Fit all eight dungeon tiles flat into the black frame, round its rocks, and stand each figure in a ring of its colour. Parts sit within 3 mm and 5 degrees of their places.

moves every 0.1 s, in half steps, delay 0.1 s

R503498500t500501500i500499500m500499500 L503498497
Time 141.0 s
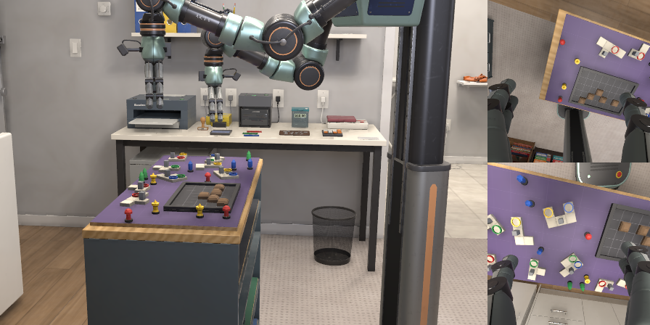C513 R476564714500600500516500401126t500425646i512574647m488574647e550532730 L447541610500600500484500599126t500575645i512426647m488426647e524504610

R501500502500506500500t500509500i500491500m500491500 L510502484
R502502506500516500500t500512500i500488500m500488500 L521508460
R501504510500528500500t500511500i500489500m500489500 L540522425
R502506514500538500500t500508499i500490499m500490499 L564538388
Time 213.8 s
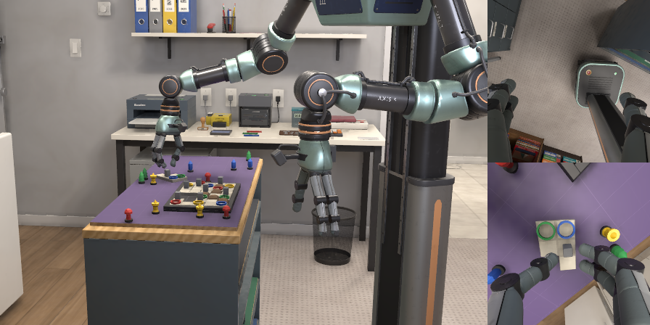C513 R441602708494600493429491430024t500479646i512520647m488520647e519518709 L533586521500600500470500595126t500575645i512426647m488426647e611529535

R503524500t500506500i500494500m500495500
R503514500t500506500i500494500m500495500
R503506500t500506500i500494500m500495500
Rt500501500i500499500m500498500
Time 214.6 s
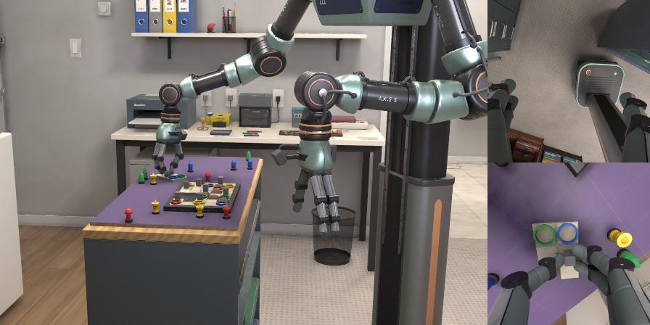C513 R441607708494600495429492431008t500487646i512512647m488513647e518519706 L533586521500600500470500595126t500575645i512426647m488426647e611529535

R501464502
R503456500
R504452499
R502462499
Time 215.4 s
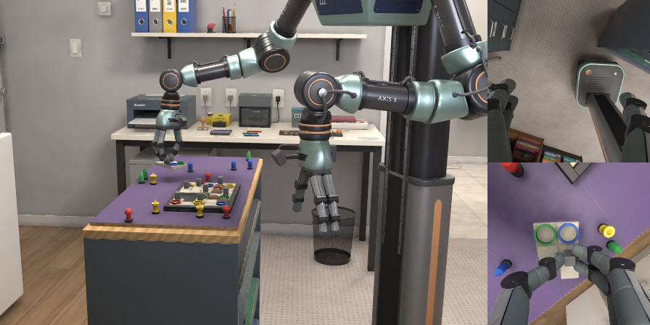C513 R441597708494600495428492431008t500487646i512512647m488513647e521516712 L533586521500600500470500595126t500575645i512426647m488426647e611529535

R507488486500488500500
R513480470500470500500
R523482445500444500500
R530492425500424500500
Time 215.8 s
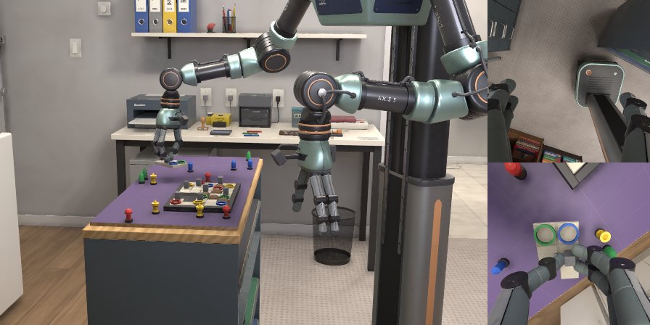C513 R442595706495600494435492424008t500487646i512512647m488513647e522516712 L533586521500600500470500595126t500575645i512426647m488426647e611529535

R534496409500410500500
R534498406500406500500
R536498405500404500500
R536498405500404500500
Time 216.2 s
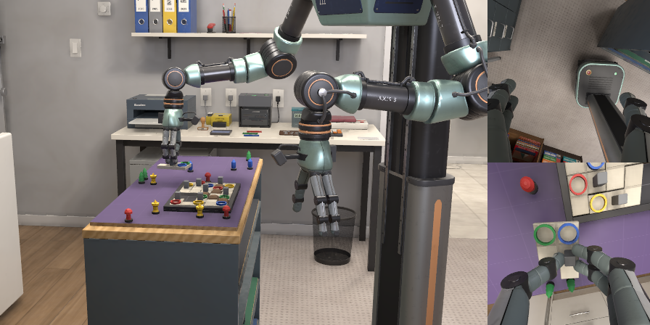C513 R448594689499600492488492401008t500487646i512512647m488513647e526522706 L533586521500600500470500595126t500575645i512426647m488426647e611529535

R536496407501406502500
R536496407501404502500
R536498407501402502500
R534498406500404500500
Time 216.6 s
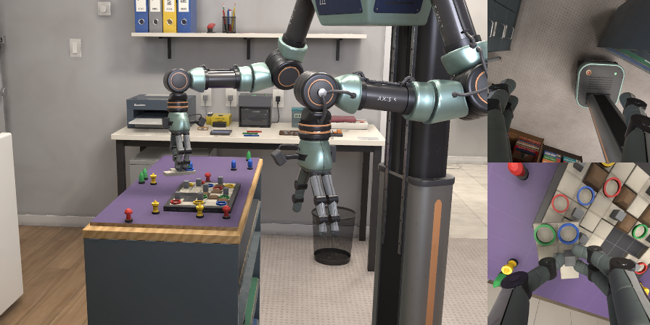C513 R455594670503600494553493415008t500487646i512512647m488513647e530529694 L533586521500600500470500595126t500575645i512426647m488426647e611529535

R534498406500406500500
R534498409501408502500
R529506427501424502500
R522516446500444500500
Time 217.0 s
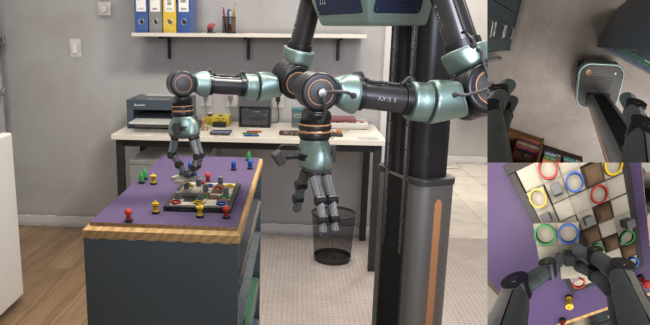C513 R462594651506600497594494466008t500487646i512512647m488513647e534534676 L533586521500600500470500595126t500575645i512426647m488426647e611529535

R513530472500468500500
R506536492
R503526500
hold
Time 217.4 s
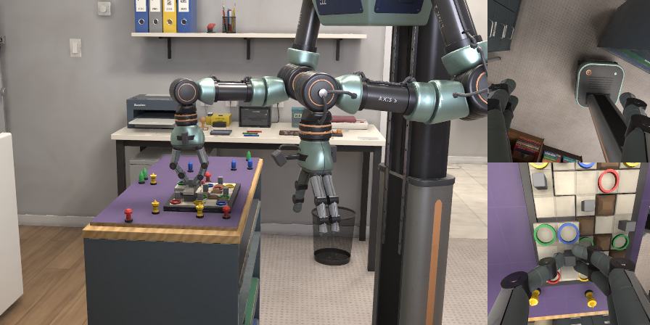C513 R465599643506600499600494493008t500487646i512512647m488513647e537535667 L533586520500600500470500595126t500575645i512426647m488426647e611529535

R501500502498500501500
hold
hold
hold
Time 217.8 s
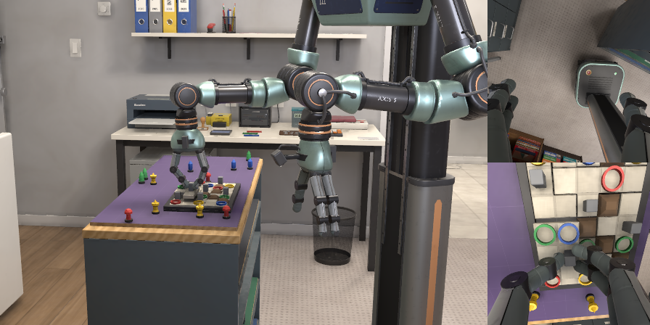C513 R465601643506600499600494493008t500487646i512512647m488513647e537535667 L533586521500600500470500595126t500575645i512426647m488426647e611529535

hold
R500498503
R501498504
hold
hold
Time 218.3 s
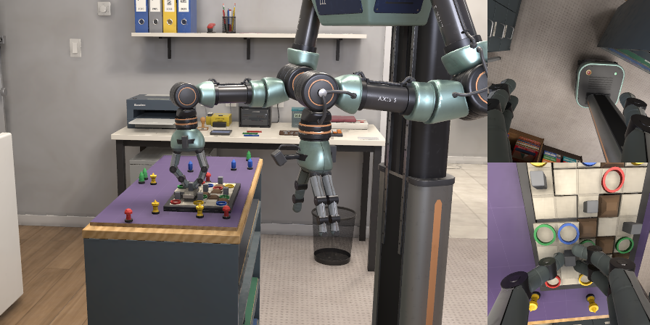C513 R464601643506600499600494493008t500487646i512512647m488513647e537535667 L533586521500600500470500595126t500575645i512426647m488426647e611529535

hold
R500500500
R500504500502498499500
R500504500
R501506502
R501508502
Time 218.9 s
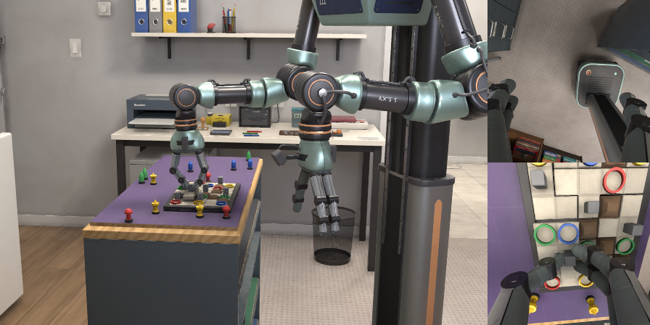C513 R464602643507600499600493493008t500487646i512512647m488513647e536535667 L533586521500600500470500595126t500575645i512426647m488426647e611529535

R501510502
R501508502i500496499m500496498
R501508502
R501506502
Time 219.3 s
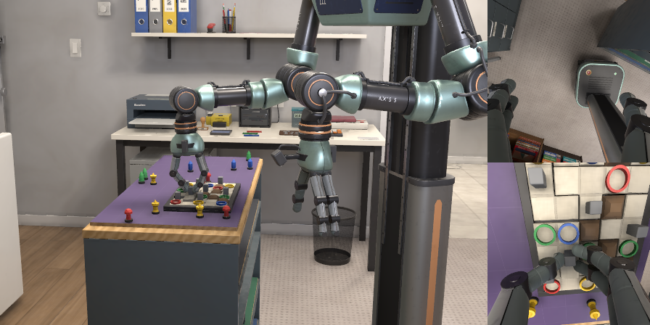C513 R464604643506600500600494493008t500487646i512512647m488513646e536535667 L533586521500600500470500595126t500575645i512426647m488426647e611529535

R501506502t500505498i500497499
Rt500504498m500497499
hold
hold
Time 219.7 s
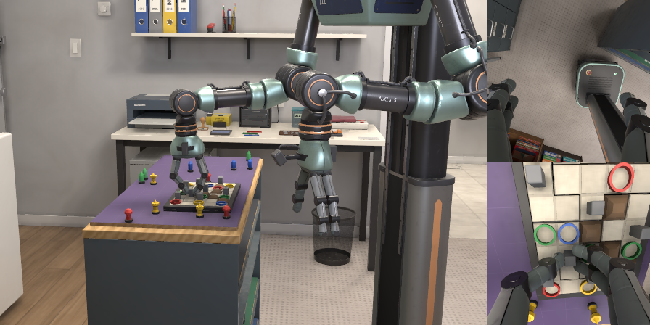C513 R464605644506600499600493493008t500487646i512512647m488513646e536535667 L533586521500600500470500595126t500575645i512426647m488426647e611529535

Rt500502500i500499500m500498500
Rt500501500i500500501m500499500
Rt500499500i500502500m500501500
Rt500497500i500503500m500503500
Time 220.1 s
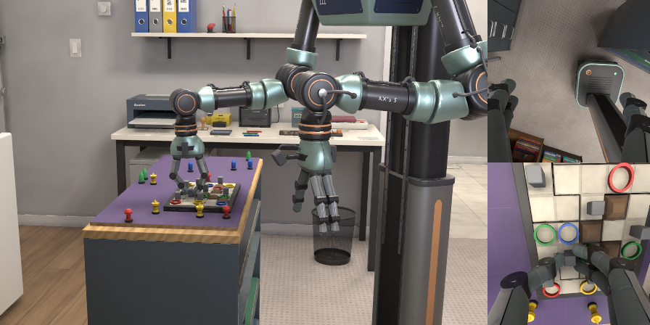C513 R464605644506600500600494493010t500487646i512513647m488514647e536535667 L533586521500600500470500595126t500575645i512426647m488426647e611529535

Rt500496499i500504499m500504499
Rt500492500i500508500m500508500
Rm500505500
Ri500504500
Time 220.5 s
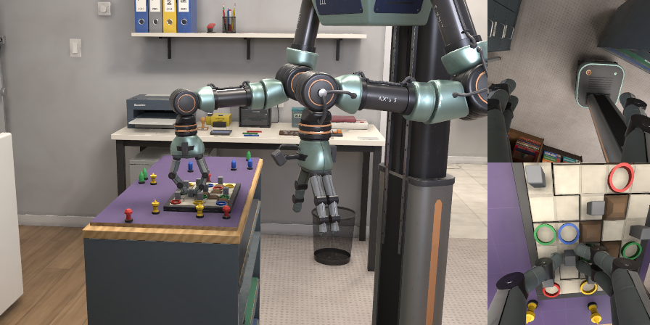C513 R464605644506600500600494493018t500482646i512517647m488518646e536535667 L533586521500600500470500595126t500575645i512426647m488426647e611529535

hold
hold
R500494500
R500490500
R500480497501502502500
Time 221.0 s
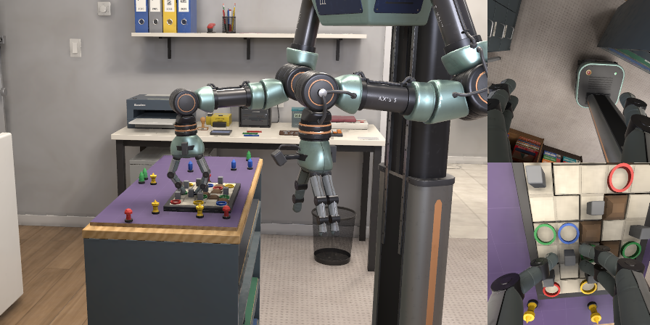C513 R464605644506600500600494493026t500478646i512521647m488521646e536535667 L533586521500600500470500595126t500575645i512426647m488426647e611529535

R498466494501506502500
R482464476498524501500
R458474446498550501500
R436490418500576503500
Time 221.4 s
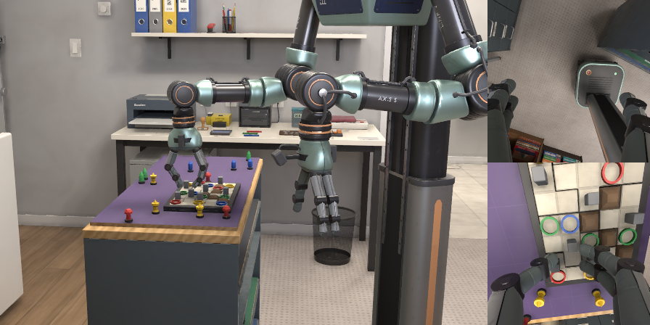C513 R462599640505600499598495482026t500478646i512521647m488521646e535535665 L533586521500600500470500595126t500575645i512426647m488426647e611529535

R420496400503594503500
R427502407503588503500
R446508433501564502500
R471510461500540503500
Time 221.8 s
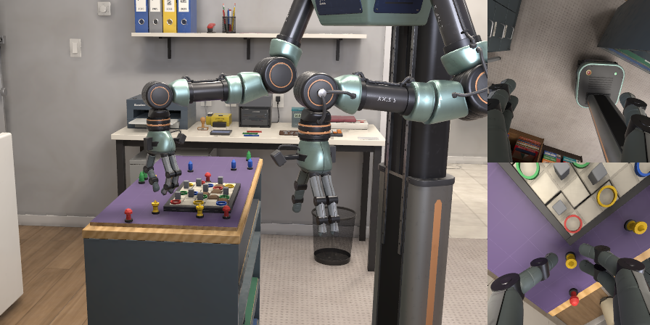C513 R446599621503600498572497430026t500478646i512521647m488521646e521530651 L532586520500600500470500595126t500575645i512426647m488426647e611529535

R491504487
hold
hold
hold
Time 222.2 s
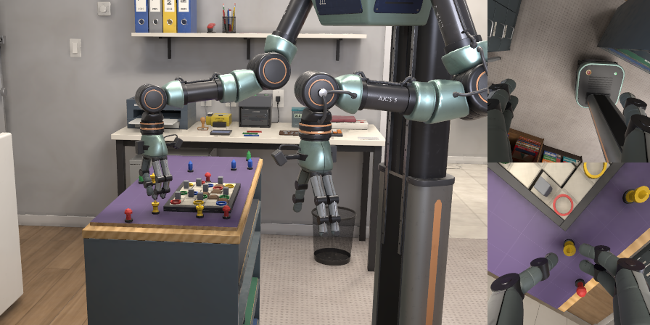C513 R444601618502600498563497422026t500478646i512521647m488521646e516527647 L533586521500600500470500595126t500575645i512426647m488426647e611529535

R500516503t500506499i500494499m500495500
R501532504499500498500
R501534504t500506500i500494500
R503522503t500505500i500495500m500495500
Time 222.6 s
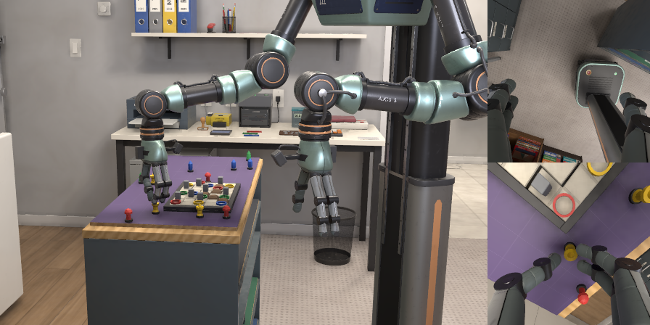C513 R444605619502600497563496422017t500482645i512516646m488517646e515526648 L533586520500600500470500595126t500575645i512426647m488426647e611529535

R501510502t500505500i500495500m500495500
Rt500505500i500495500m500495500
R501500502t500502499i500499499m500499499
R501500502t500504498i500497498m500497498
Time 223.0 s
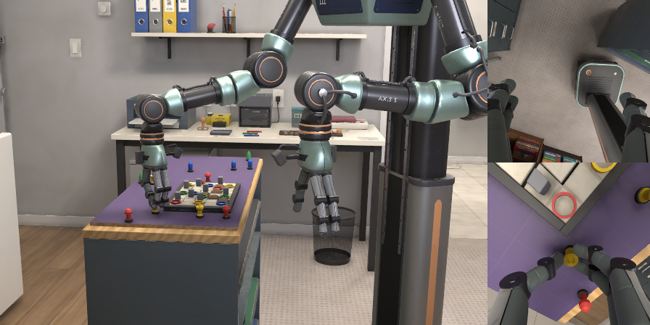C513 R444607619502600497563496422011t500486646i512513647m488514647e514526648 L533586521500600500470500595126t500575645i512426647m488426647e611529535

R501494502
R501484502t500505498i500495499m500495499
R505464506500502500500i500496499
R516450515500506500500
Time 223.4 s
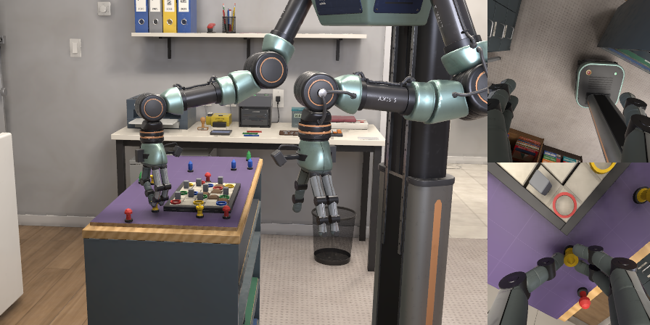C513 R444605619502600497563496422010t500486645i512513646m488514646e514526648 L533586521500600500470500595126t500575645i512426647m488426647e611529535

R536444541500518500500
R559452568500530500500
R578470591500542500500
R587490605500546500500
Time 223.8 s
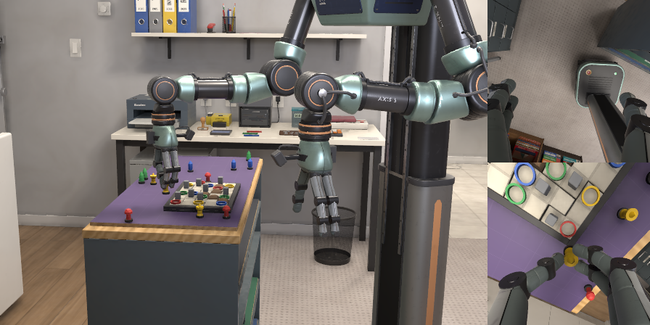C513 R452595628501600497550497414010t500486645i512513647m488514647e524531653 L533586520500600500470500595126t500575645i512426647m488426647e611529535

R588500606500548497500
R590500605500548497500
R591500606502550499500
R588500603500548500500
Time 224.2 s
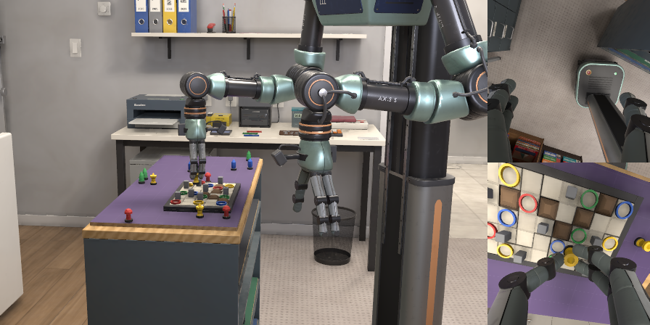C513 R470595649501600496518496402010t500486645i512513647m488514647e543535673 L533586521500600500470500595126t500575645i512426647m488426647e611529535

R586504600500546500500
R579510593499542498500
R558524566499532498500
R536532541500520500500
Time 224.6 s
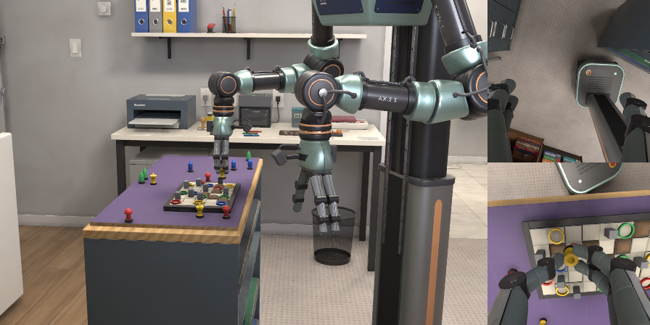C513 R487596669500600496487496401010t500486645i512513647m488514647e558528700 L533586521500600500470500595126t500575645i512426647m488426647e611529535

R517526517
hold
R500500500
hold
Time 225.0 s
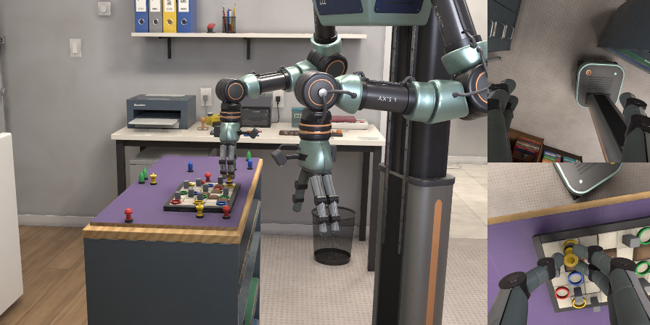C513 R490601672499600496481496402010t500486645i512513647m488514647e562525705 L533586521500600500470500595126t500575645i512426647m488426647e611529535

hold
R502502499
R502504499
R502508499
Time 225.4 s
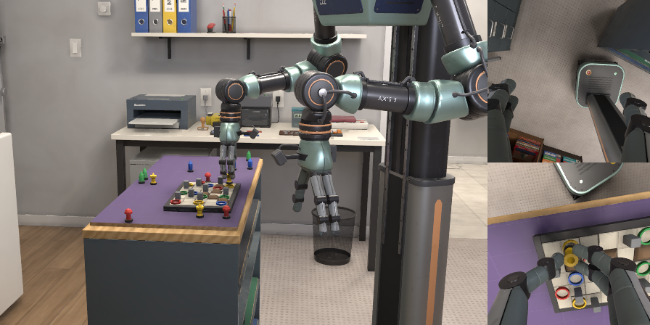C513 R490601673499600496481496402010t500486645i512513647m488514647e562525705 L533586521500600500470500595126t500575645i512426647m488426647e611529535

R502508499
R502508499
R502508499
hold
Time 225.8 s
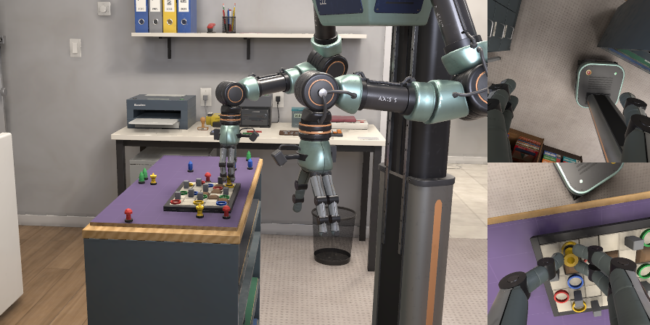C513 R490603672499600496481496402010t500486645i512513647m488514647e562525704 L533586521500600500470500595126t500575645i512426647m488426647e611529535

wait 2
Rt500503499i500497499m500497499
Rt500501500i500499500m500499500
Rt500499500i500501500m500501500
Rt500498500i500502500m500502500
Rt500497500i500504500m500504500
Rt500496500i500505500m500505500
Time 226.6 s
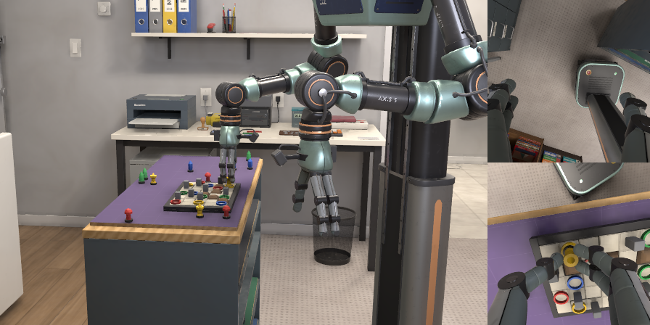C513 R490603672499600496481496402013t500484646i512514647m488516647e562526703 L533586521500600500470500595126t500575645i512426647m488426647e611529535

Rt500494500i500506500m500505500
hold
hold
hold
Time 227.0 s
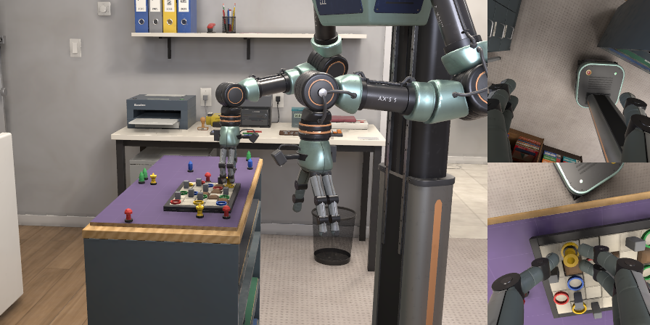C513 R490603672499600496481496402025t500478646i512520647m488521647e562526703 L533586521500600500470500595126t500575645i512426647m488426647e611529535

R500496500
R500492500
R501486502
R501472502500502500500
R500458506500506500500
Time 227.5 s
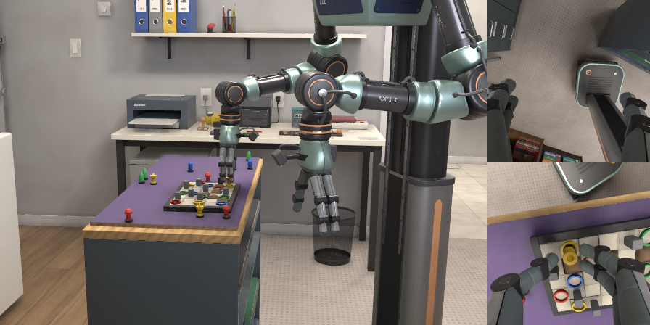C513 R490602672499600496481496402026t500478646i512521647m488521647e562525704 L533586521500600500470500595126t500575645i512426647m488426647e611529535

R487462522500524500500
R475476544500546500500
R459490565500568500500
R449498582500582500500
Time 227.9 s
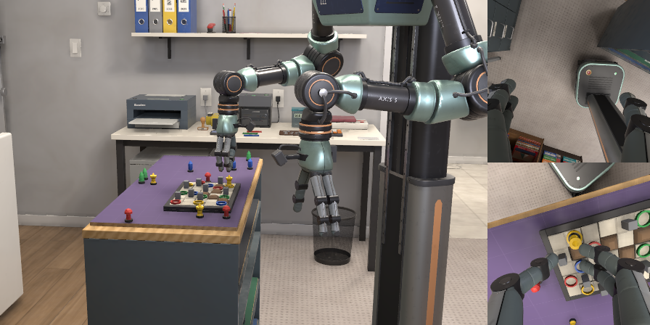C513 R487595677499600497465497406026t500478646i512521647m488521647e558521712 L533586521500600500470500595126t500575645i512426647m488426647e611529535

R448510586499588498500
R451520583500586500500
R462526563500566500500
R478524538500542500500
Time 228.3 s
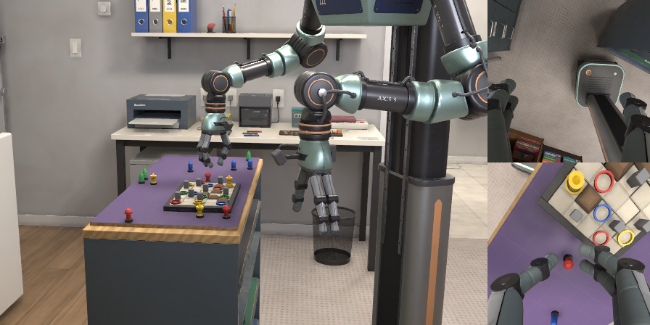C513 R477597694498600498418497442026t500478646i512521647m488521647e548513723 L533586521500600500470500595126t500575645i512426647m488426647e611529535

R490516519501522502500
hold
hold
hold
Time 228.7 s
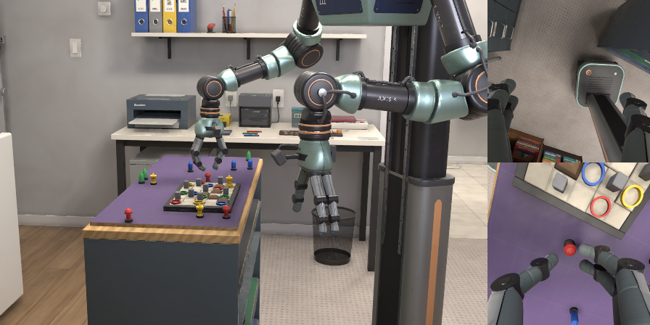C513 R473601699497600498408497460026t500478646i512521647m488521647e546514722 L533586521500600500470500595126t500575645i512426647m488426647e611529535

hold
hold
R503498497
hold
hold
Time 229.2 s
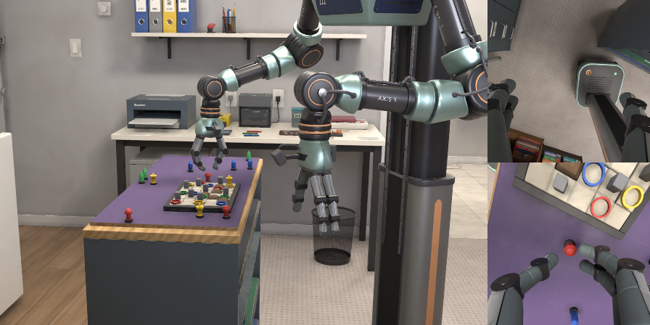C513 R473601699497600499409497460026t500478646i512521647m488521647e546514722 L533586521500600500470500595126t500575645i512426647m488426647e611529535

hold
R502516499t500505500i500495500m500494500
R502532499499500498500
R502532499t500505500i500495500m500494500
R500522500t500505500i500495500m500494500
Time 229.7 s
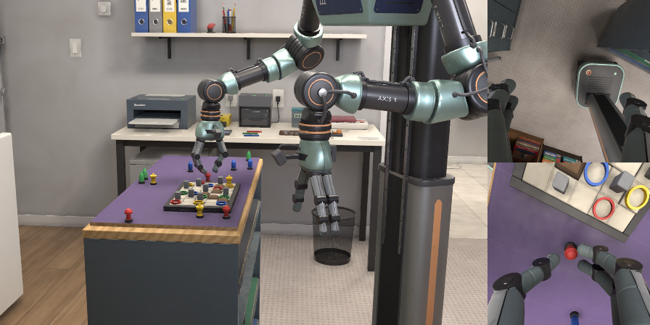C513 R474604699498600498409497460019t500481646i512518647m488517647e546516719 L533586521500600500470500595126t500575645i512426647m488426647e611529535

R500510500t500505500i500495500m500494500
R502504499t500505500i500495500m500494500
Rt500502499i500498499m500498499
R503498500t500505497i500497498m500496497
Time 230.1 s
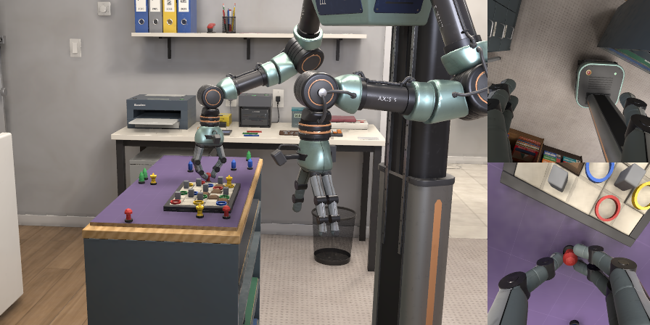C513 R473608699498600498409497460011t500485646i512514647m488513648e546518717 L533586521500600500470500595126t500575645i512426647m488426647e611529535

R501492502m500497498
R500484500t500505498
R500464494500504500500
R498446483500510500500
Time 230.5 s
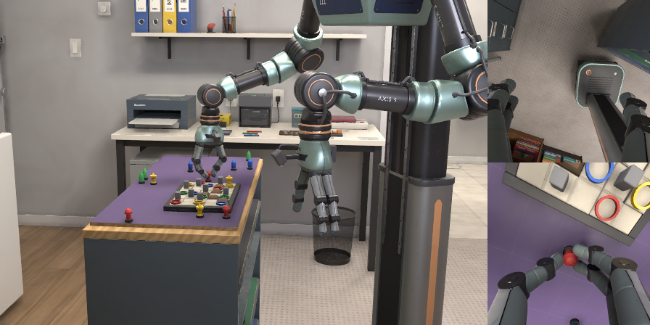C513 R473606699498600498409497459010t500486645i512514646m488513647e546517718 L533586521500600500470500595126t500575645i512426647m488426647e611529535

R492432454501530502500
R485432428500550500500
R482468420500556500500
R485508428500548500500
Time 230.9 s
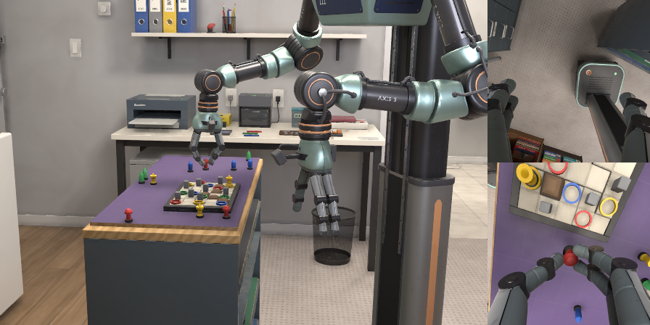C513 R471595691497600499403497478010t500486645i512514646m488513647e545516719 L533586521500600500470500595126t500575645i512426647m488426647e611529535

R493538453500530500500
R498542480500514500500
R503530497
R501512502
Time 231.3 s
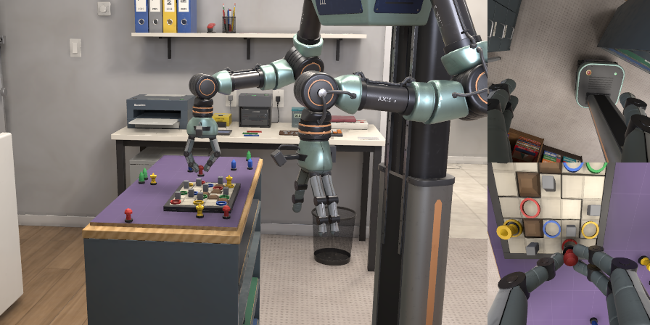C513 R469599680497600500400497502010t500486645i512514646m488513647e545526706 L533586520500600500470500595126t500575645i512426647m488426647e611529535

hold
hold
R501500502
R500504503
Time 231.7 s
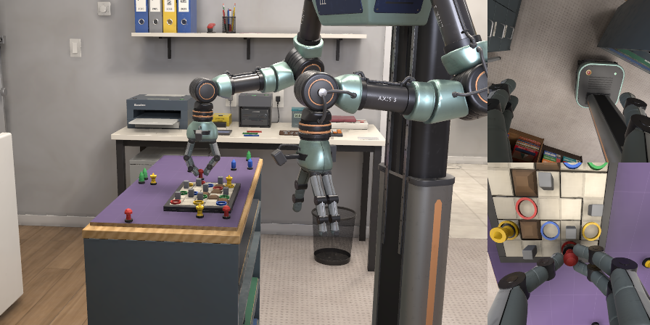C513 R469601681497600500400497502010t500486645i512514646m488513647e545526705 L533586521500600500470500595126t500575645i512426647m488426647e611529535

R500508503
R500508500
R500508500
R500506500
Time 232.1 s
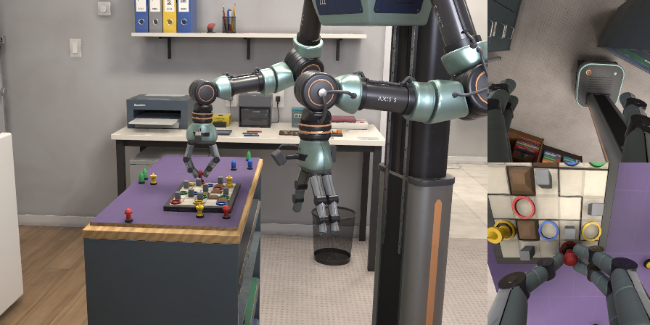C513 R469603681497600500400497502010t500486645i512514646m488513647e544526704 L533586521500600500470500595126t500575645i512426647m488426647e611529535

hold
R502500499
hold
hold
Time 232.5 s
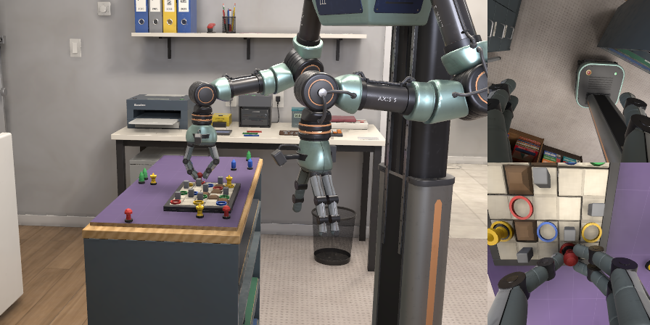C513 R468604681497600500400497502010t500486645i512514646m488513647e544527703 L533586521500600500470500595126t500575645i512426647m488426647e611529535

Rt500503499m500497499
Rt500501500i500499500m500499500
Rt500499500i500501500m500501500
Rt500498500i500502500m500502500
Rt500497500i500504500m500504500
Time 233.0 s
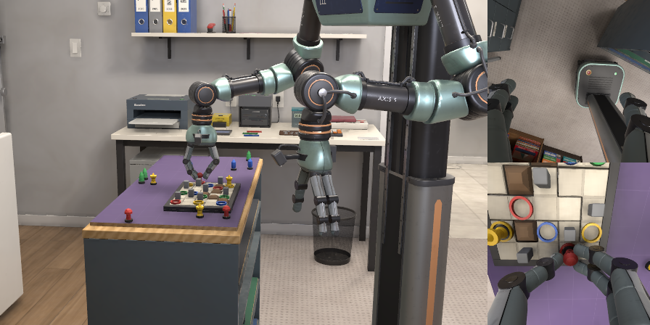C513 R468604681497600500400497502012t500485646i512514647m488513647e544527703 L533586521500600500470500595126t500575645i512426647m488426647e611529535

R501498502t500496500i500505500m500505500
Rt500495500i500505500m500507500
Rt500496500
R503498500t500497500
